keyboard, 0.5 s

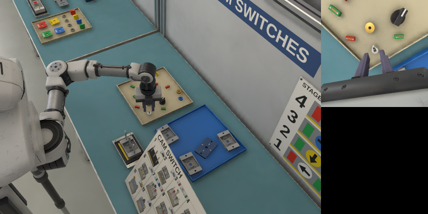R -57 1104 898, -1 100 0, 100 1 9, 26. Base. Camera 1153, 0 77 63, 100 0 0

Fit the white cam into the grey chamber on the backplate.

> d1 f19 q5
